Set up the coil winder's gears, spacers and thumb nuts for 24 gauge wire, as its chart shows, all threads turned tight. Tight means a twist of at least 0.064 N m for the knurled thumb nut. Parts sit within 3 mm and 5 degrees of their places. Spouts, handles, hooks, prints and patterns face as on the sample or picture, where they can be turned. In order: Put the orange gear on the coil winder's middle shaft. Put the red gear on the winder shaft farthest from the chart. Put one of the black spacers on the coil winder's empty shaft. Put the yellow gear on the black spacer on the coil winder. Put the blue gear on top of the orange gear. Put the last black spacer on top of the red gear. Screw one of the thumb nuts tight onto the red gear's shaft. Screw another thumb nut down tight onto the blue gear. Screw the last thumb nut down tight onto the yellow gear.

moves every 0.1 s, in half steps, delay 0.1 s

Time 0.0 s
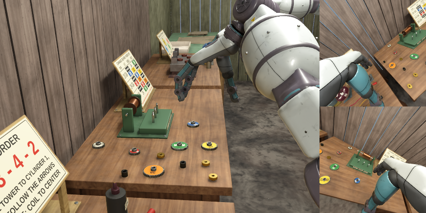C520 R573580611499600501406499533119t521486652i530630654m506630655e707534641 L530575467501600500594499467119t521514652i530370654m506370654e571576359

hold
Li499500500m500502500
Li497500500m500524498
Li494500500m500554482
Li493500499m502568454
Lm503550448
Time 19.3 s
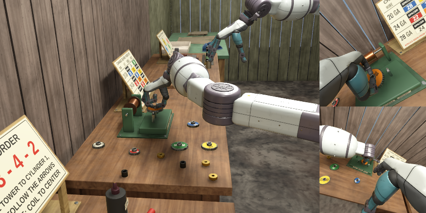C520 R573580611500600501406499533119t521486652i530630654m506630655e707534641 L490640617497600502598503483003t527457633i527424635m509444579e545593499

L500522500e499506503
L500520500e499504503
L502518499
L500520500
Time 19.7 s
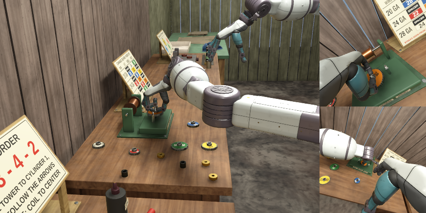C520 R573580611500600501406499533119t521486652i530630654m506630655e707534641 L490645617497600502598503483003t526457633i527424635m509444579e545595498

L500520500
L500518500
L500514500
hold
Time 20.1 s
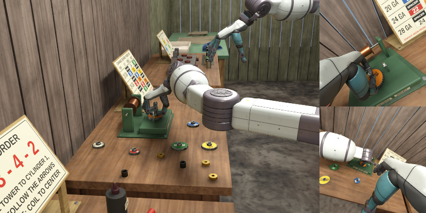C520 R573580611500600501406499533119t521486652i530630654m506630655e707534641 L490649617497600502598504482003t526457633i527424635m509444579e545597498

hold
hold
L500502500t502483490i503514493
Lt501494497i501505498
L500500500t500501500i499500500
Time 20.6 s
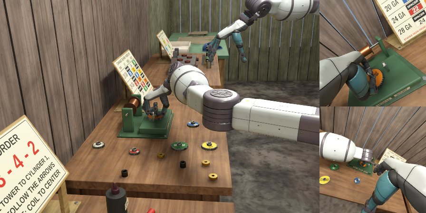C520 R573580611499600501406499533119t521486652i530630654m506630655e707534641 L490649617497600503598504483003t526457633i527424635m509444579e545597498

L500498500i499499500
L500496500t500501500
L500494500t500501500i500499500
L500482500t500503500i500497500
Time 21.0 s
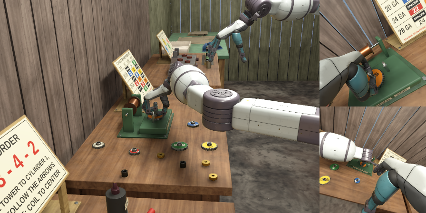C520 R573580611500600501406499533119t521486652i530630654m506630655e707534641 L490648617497600502598503483005t526459633i526423635m509444579e545597498

L500468500t499508500i499493500m500501504
L501448497t499510501i499492500m500501508e501470497
L501436489i499495500m500502509e498462494
L493442460498496501500t499503500m499500509e487466468
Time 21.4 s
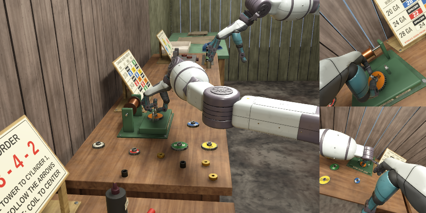C520 R573580611500600501406499533119t521486652i530630654m506630655e707534641 L490640617497600503598504483016t525467634i525416635m509446584e545592498

L487464429m499500506e472476435
L479488404500494500500t499500499
L477506394500492500500m500500502
L478518389499492498500e466508397
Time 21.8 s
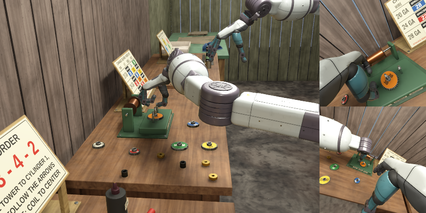C520 R573580611499600501406499533119t521486652i530630654m506630655e707534641 L487634602496600502599505486018t524468633i525415635m508446592e538590481

L477520392497492499500e473506399
L474520391498492501500e477510400
L471522392498492501500e483514403
L465522394497492499500e488510411
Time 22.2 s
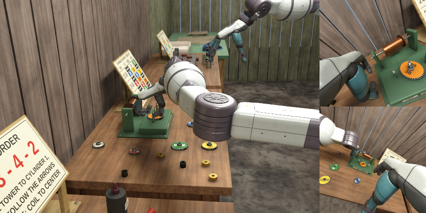C520 R573580611499600501406499533119t521486652i530630654m506630655e707534641 L483638579495600502600505492018t524468633i525415635m508446592e533592460

L460522397497492499500e492508418
L453528404499492498500e496514417
L453538410500494500500e497520427
L462550430498494501500
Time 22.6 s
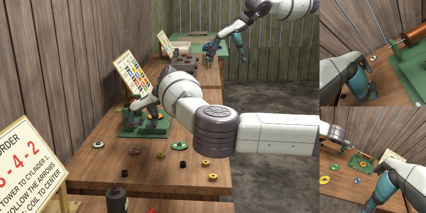C520 R573580611499600501406499533119t521486652i530630654m506630655e707534641 L474643557495600501600505497018t524468633i525415635m508446592e532595442

L475556456
L487550481
L496538493500498500500
L497516499
